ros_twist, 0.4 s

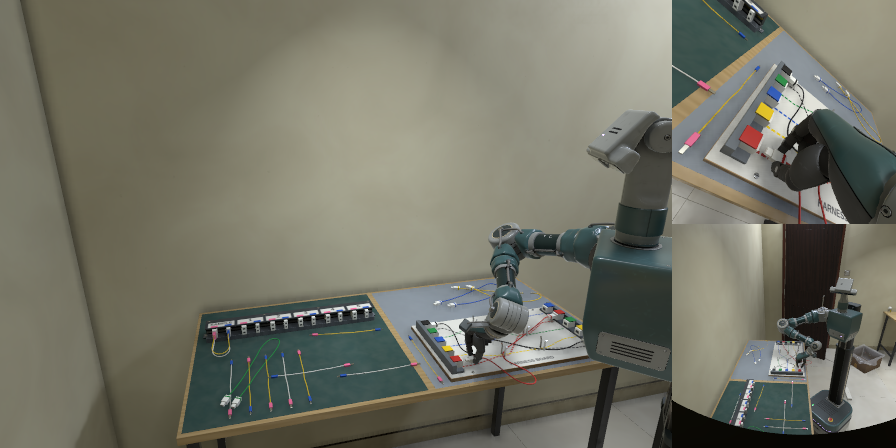R 359 -107 42, 3 -4 -100, 72 -70 5, 2, tips 16 35 124, 16 59 125, 7 45 63, -11 43 56, -22 41 51. Base. Camera 89 929 745, 55 -78 -29, -82 -57 -2

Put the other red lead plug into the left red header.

twist: {linear: {x: 0.000, y: -0.002, z: -0.002}, angular: {x: 0.00, y: 0.00, z: 0.00}}
gripper: {position: 0.000}
thumb: {thumb_x: 0.000, thumb_y: 0.000, thumb_z: 0.000}
index: {index_x: 0.000, index_y: 0.000, index_z: 0.000}
middle: {middle_x: 0.000, middle_y: 0.000, middle_z: 0.000}
ring: {ring_x: 0.000, ring_y: 0.000, ring_z: 0.000}
little: {little_x: 0.000, little_y: 0.000, little_z: 0.000}
cmd_vel: {linear: {x: 0.000, y: 0.000}, angular: {z: 0.000}}
